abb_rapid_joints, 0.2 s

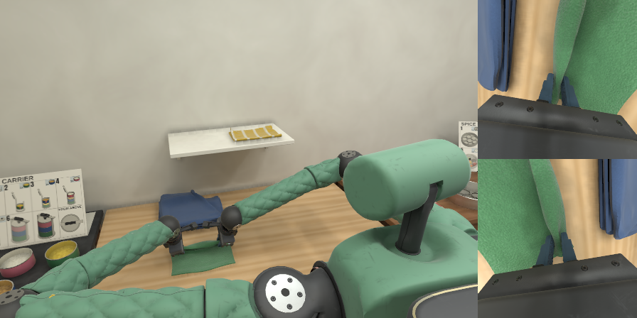R joints 94 0 -106 100 60 -68 13, 669 321 29, 45 21 -87, 88 7 48, 16. L joints 105 86 -119 123 70 -51 -44, 656 484 28, 46 -14 -88, -89 -7 -45, 16. Torso joints 578. Base. Camera -326 397 850, 90 -15 -41, -17 -98 -2
T_ROB_R: MoveAbsJ [94.3,-0.1,-106.2,100.4,59.6,-67.8,13.4], vmax, fine, tool0;
T_ROB_R: g_MoveTo 16.4;
T_ROB_L: MoveAbsJ [104.9,85.5,-118.8,123.3,69.8,-51.3,-43.6], vmax, fine, tool0;
T_ROB_L: g_MoveTo 16.4;
Set_torso [577.6];
Set_base [0.0,0.0,0.0];

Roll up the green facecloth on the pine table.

T_ROB_R: MoveAbsJ [95.2,-1.1,-108.4,102.8,50.7,-70.1,18.9], vmax, fine, tool0;
T_ROB_R: g_MoveTo 13.4;
T_ROB_L: MoveAbsJ [103.2,87.9,-118.8,126.0,59.0,-45.9,-38.5], vmax, fine, tool0;
T_ROB_L: g_MoveTo 13.4;
Set_base [-0.1,0.0,0.0];
